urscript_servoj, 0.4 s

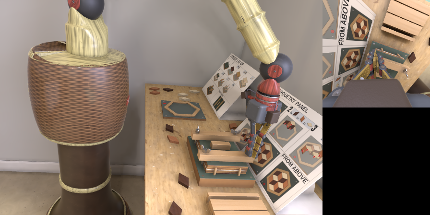R joints 26 41 34 64 0 40 37, 648 -305 129, 2 0 -100, -89 -45 -1, 0. Torso joints 395. Base. Camera 325 -934 556, 3 90 -43, 99 2 10
servoj([0.4601, 0.7118, 0.5895, 1.1194, 0.0063, 0.6979, 0.6381])
rq_move(255)
set_torso([0.395])
set_base([0.000, 0.000, 0.0000])

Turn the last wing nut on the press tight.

servoj([0.3872, 0.6334, 0.6402, 1.2133, -0.0020, 0.6373, 0.7151])
rq_move(254)
set_base([0.000, 0.000, -0.0003])
